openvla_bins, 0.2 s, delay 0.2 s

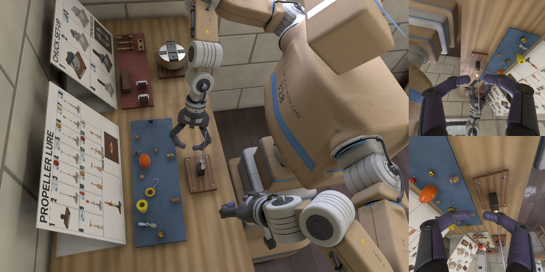R -49 42 969, -15 83 54, 99 16 2, 20, tips 0 -19 130, 0 18 131. L 83 164 772, -28 7 96, -90 32 -29, 22, tips 0 20 130, 0 -19 130. Base. Camera 944, 8 -54 -84

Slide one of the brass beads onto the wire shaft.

112 126 136 124 145 154 40 128 128 128 128 128 128 128 128 128 128 128 128 44 128 128 128 128 128 128 128 128 128
